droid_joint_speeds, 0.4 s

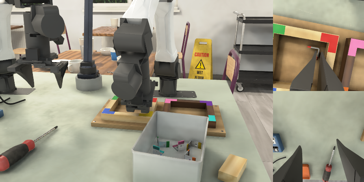R joints 47 19 87 74 93 42, 268 -51 901, 4 -4 -100, -8 100 -4, 75. L joints 18 17 114 72 86 10, 230 224 835, -40 4 -92, 12 99 0, 9. Camera 966 257 1133, -94 -7 -34, -7 100 -1

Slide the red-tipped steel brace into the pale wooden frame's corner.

[0.00, 0.00, 0.00, 0.00, 0.00, 0.00, 0.00, 0.20, -0.08, -0.03, 0.06, 0.23, 0.31, 0.87]
